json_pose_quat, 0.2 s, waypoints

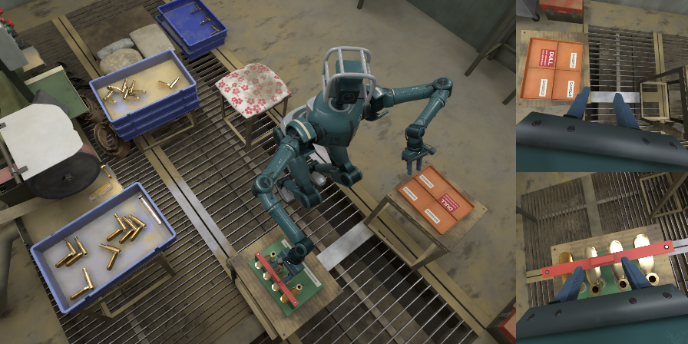R 496 -592 703, 6 -50 -86, -99 -11 0, 68. L 429 197 812, 53 -5 -85, -8 -100 1, 44. Base. Camera 720 -884 2259, -40 26 -88, 51 86 2
{"right": {"position": [0.496, -0.592, 0.703], "rotation": [0.175, 0.720, -0.643, 0.196], "gripper": 0.068}, "left": {"position": [0.429, 0.197, 0.812], "rotation": [0.017, 0.960, -0.036, 0.276], "gripper": 0.044}, "base": [0.000, 0.000, 0.000]}

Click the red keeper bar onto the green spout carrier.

{"right": {"position": [0.494, -0.572, 0.744], "rotation": [0.175, 0.719, -0.643, 0.196]}}
